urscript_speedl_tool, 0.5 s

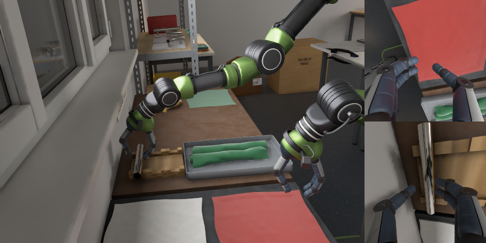R -189 506 950, -22 98 -2, 97 22 6, 39, tips 0 -28 145, 12 28 147, -12 27 147. L 248 472 653, 0 100 0, -96 0 28, 28, tips 0 23 145, 12 -22 147, -12 -22 147. Base. Camera 1370, -3 39 92, 100 7 0

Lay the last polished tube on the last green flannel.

speedl(in_tool([0.002, 0.008, 0.037, 0.00, 0.00, 0.00]), a=5) # right
rq_move(175) # right
set_thumb([0.000, 0.000, 0.000]) # right
set_index([0.000, 0.000, 0.000]) # right
set_middle([0.000, 0.000, 0.000]) # right
speedl(in_tool([0.000, 0.000, 0.000, 0.00, 0.00, 0.00]), a=5) # left
rq_move(198) # left
set_thumb([0.000, 0.000, 0.000]) # left
set_index([0.000, 0.000, 0.000]) # left
set_middle([0.000, 0.000, 0.000]) # left
set_base([0.000, 0.000, 0.000])
